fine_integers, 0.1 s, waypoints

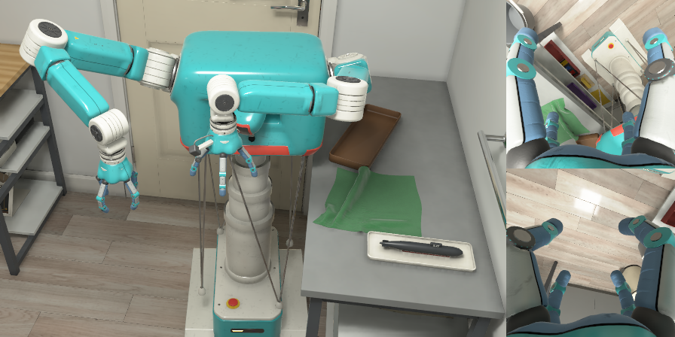R 399 -331 135, -1 0 -100, 56 83 -1, 79, tips 0 -47 123, 47 0 123, 0 46 123, -46 0 123. L 415 -69 235, 0 0 -100, 0 -100 0, 126, tips 0 73 123, 73 0 123, 0 -73 123, -73 0 123. Base. Camera 1563 -23 1114, -80 2 -60, 0 100 2
39897,-33141,13519,-9120,-29981,73,7941,0,-4658,12311,4679,0,12314,0,4623,12334,-4614,0,12328,41530,-6930,23455,31395,23,-61,12610,0,7271,12312,7278,0,12309,0,-7277,12310,-7280,0,12308,0,0,0

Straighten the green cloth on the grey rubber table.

39763,-33330,13562,-9116,-29958,124,7923,0,-4620,12308,4718,0,12320,0,4651,12335,-4648,0,12329,41329,-7129,23655,31417,6,-15,12610,0,7273,12311,7278,0,12309,0,-7278,12309,-7280,0,12308,8,-582,1345
